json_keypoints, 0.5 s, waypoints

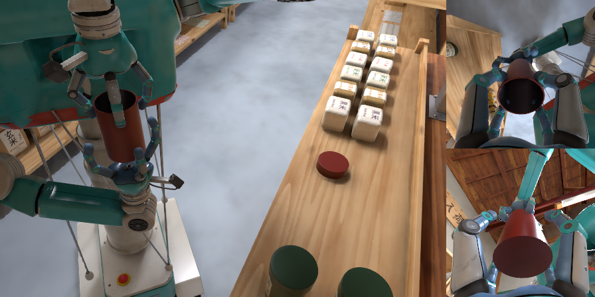R 331 57 221, -1 0 100, -94 -33 -1, 101, tips 0 -57 123, 57 0 123, 0 57 123, -57 0 123. L 330 60 279, 0 0 -100, 0 -100 0, 61, tips 0 38 123, 36 0 123, 0 -37 123, -37 0 123. Camera 797 63 599, -68 27 -68, 34 94 3
{"right": {"points": [331.9, 57.7, 101.1, 388.0, 77.4, 221.6, 274.1, 37.4, 220.6], "thumb": [0.0, -57.0, 123.1], "index": [57.2, 0.0, 123.0], "middle": [0.0, 57.1, 123.0], "ring": [-57.2, 0.0, 123.0]}, "left": {"points": [329.1, 59.8, 399.5, 329.6, 19.1, 279.6, 329.5, 100.0, 279.4], "thumb": [0.0, 37.6, 122.5], "index": [36.4, 0.0, 122.8], "middle": [0.0, -36.6, 122.6], "ring": [-36.8, 0.0, 122.6]}}

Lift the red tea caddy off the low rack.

{"right": {"points": [329.0, 56.2, 103.3, 377.9, 73.4, 223.7, 278.3, 38.4, 222.9], "thumb": [0.0, -51.5, 123.0], "index": [46.3, 0.0, 122.9], "middle": [0.0, 46.3, 122.9], "ring": [-46.3, 0.0, 122.9]}, "left": {"points": [329.0, 59.7, 399.8, 329.5, 26.4, 279.9, 329.5, 92.5, 279.7], "thumb": [0.0, 11.9, 113.1], "index": [-0.6, -3.0, 105.8], "middle": [0.0, 0.5, 105.0], "ring": [0.2, -3.0, 106.6]}}
